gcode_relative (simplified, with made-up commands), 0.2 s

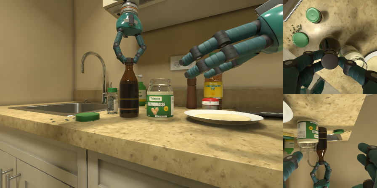R 459 58 129, 19 90 -40, -98 21 0, 102, tips 0 -60 145, 12 59 147, -12 59 147. L 567 298 201, -1 0 -100, 68 -73 -1, 22, tips 0 22 144, 12 -18 146, -12 -17 146. Camera 177 42 86, 88 47 -1, 47 -88 0

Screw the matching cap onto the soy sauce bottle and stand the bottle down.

T1 G91 G1 X0.0 Y0.0 Z0.0 A0.0 B0.0 C0.0 S102.4
T2 G91 G1 X0.0 Y0.7 Z-0.2 A0.0 B-0.1 C0.5 S24.6
T2 M100 (thumb) 0.0 9.7 2.1
T2 M100 (index) 0.0 -8.2 2.1
T2 M100 (middle) 0.0 -7.3 2.1
